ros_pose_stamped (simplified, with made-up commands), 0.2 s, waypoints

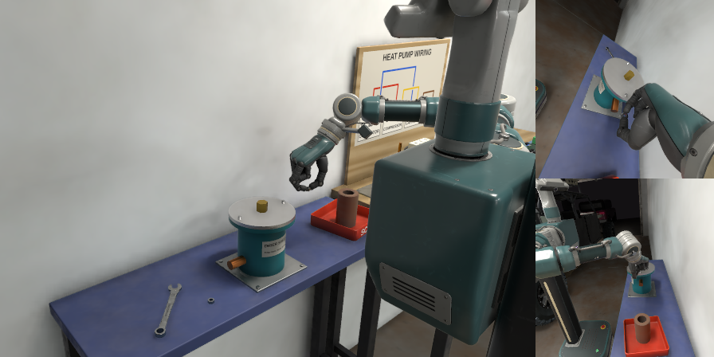R 489 -201 947, 1 5 -100, 29 96 5, 2, tips 17 34 106, 18 58 108, 7 45 63, -10 43 56, -22 42 51. Camera -198 606 1407, 66 -65 -38, -69 -72 2
pose: {position: {x: 0.4887, y: -0.2015, z: 0.9472}, orientation: {x: 0.148, y: 0.989, z: 0.023, w: 0.003}}
gripper: {position: 0.0021}
thumb: {thumb_x: 0.0172, thumb_y: 0.0344, thumb_z: 0.1061}
index: {index_x: 0.0183, index_y: 0.0582, index_z: 0.1079}
middle: {middle_x: 0.0066, middle_y: 0.0448, middle_z: 0.0628}
ring: {ring_x: -0.0100, ring_y: 0.0432, ring_z: 0.0557}
little: {little_x: -0.0220, little_y: 0.0418, little_z: 0.0510}

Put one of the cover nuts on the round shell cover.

pose: {position: {x: 0.4930, y: -0.1878, z: 0.9514}, orientation: {x: -0.009, y: 1.000, z: 0.025, w: -0.002}}
gripper: {position: 0.0000}
thumb: {thumb_x: 0.0176, thumb_y: 0.0402, thumb_z: 0.1037}
index: {index_x: 0.0187, index_y: 0.0533, index_z: 0.1049}
middle: {middle_x: 0.0066, middle_y: 0.0448, middle_z: 0.0627}
ring: {ring_x: -0.0101, ring_y: 0.0434, ring_z: 0.0554}
little: {little_x: -0.0216, little_y: 0.0419, little_z: 0.0512}
